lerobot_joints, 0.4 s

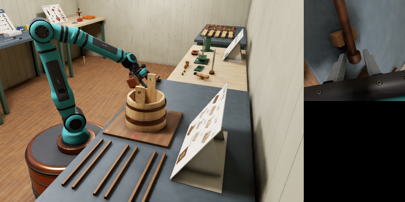R joints -51 -15 134 -49 39 167, 461 324 831, 67 7 -74, 74 8 67, 37. Base. Camera 1103 -1052 1489, -37 81 -45, 91 42 2
{"j1.pos": -50.8, "j2.pos": -14.5, "j3.pos": 133.8, "j4.pos": -48.7, "j5.pos": 38.8, "j6.pos": 167.5, "grip.pos": 34, "forward.pos": 0.0, "left.pos": 0.0, "turn_left.pos": 0.0}

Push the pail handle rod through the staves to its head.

{"j1.pos": -50.7, "j2.pos": -14.5, "j3.pos": 133.8, "j4.pos": -48.6, "j5.pos": 38.7, "j6.pos": 167.3, "grip.pos": 0, "forward.pos": 0.0, "left.pos": -0.1, "turn_left.pos": 0.0}
